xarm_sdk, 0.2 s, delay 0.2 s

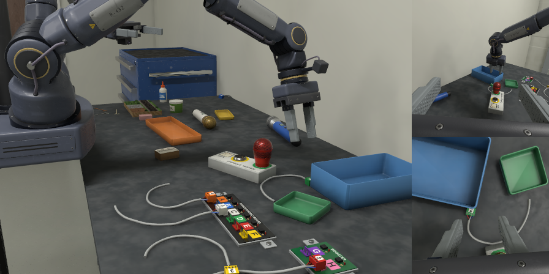R 623 -375 126, 6 -30 -95, -95 -30 3, 50. L 371 133 345, 61 -79 -7, -79 -61 -2, 110. Base. Camera 101 -1179 399, 32 90 -28, 94 -33 -1
right.set_servo_cartesian([623.4, -375.5, 125.9, 178.3, -17.5, -72.2])
right.set_gripper_position(383)
left.set_servo_cartesian([370.6, 132.7, 344.7, -161.7, -85.7, -70.4])
left.set_gripper_position(850)
base.move(0.0, 0.0, 0.0)

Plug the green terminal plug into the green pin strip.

right.set_servo_cartesian([642.1, -373.7, 95.0, 180.2, -20.9, -88.1])
left.set_servo_cartesian([370.6, 132.6, 344.7, -161.0, -85.7, -71.2])
base.move(0.1, 0.1, 0.0)
